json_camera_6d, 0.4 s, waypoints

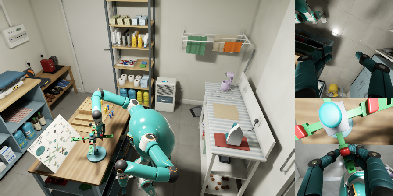R -379 310 1541, -1 79 62, 12 -61 78, 16, tips 0 -17 145, 12 18 146, -12 15 146. L -145 578 1190, 1 82 57, 13 57 -81, 59, tips 0 39 145, 12 -37 146, -12 -37 146. Base. Camera 2201, -2 -81 -58
{"right": {"position": [-0.379, 0.310, 1.541], "rotation": [-0.992, -0.082, 0.094, 0.124, -0.614, 0.780], "gripper": 0.016, "thumb": [0.000, -0.017, 0.145], "index": [0.012, 0.018, 0.146], "middle": [-0.012, 0.015, 0.146]}, "left": {"position": [-0.145, 0.578, 1.190], "rotation": [0.991, -0.083, 0.104, 0.132, 0.566, -0.814], "gripper": 0.059, "thumb": [0.000, 0.039, 0.145], "index": [0.012, -0.037, 0.146], "middle": [-0.012, -0.037, 0.146]}, "base": [0.000, 0.000, 0.000]}

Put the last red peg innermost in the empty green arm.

{"right": {"position": [-0.379, 0.310, 1.542], "rotation": [-0.992, -0.081, 0.092, 0.122, -0.613, 0.780], "gripper": 0.026, "thumb": [0.000, -0.023, 0.145], "index": [0.012, 0.025, 0.146], "middle": [-0.012, 0.022, 0.146]}, "left": {"position": [-0.145, 0.578, 1.190], "rotation": [0.991, -0.083, 0.104, 0.132, 0.566, -0.814], "gripper": 0.060, "thumb": [0.000, 0.039, 0.145], "index": [0.012, -0.038, 0.146], "middle": [-0.012, -0.038, 0.146]}, "base": [0.000, 0.000, 0.000]}
